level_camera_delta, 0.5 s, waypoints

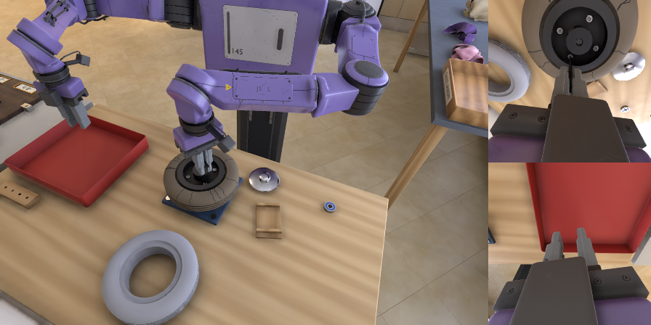R -429 466 573, 0 100 0, -98 0 21, 25. L -88 486 437, 0 100 0, 82 0 57, 8. Base. Camera 637, 1 73 68, 100 -2 0

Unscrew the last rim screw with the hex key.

R500500501500500499500 L495500501500659500492 B500500500
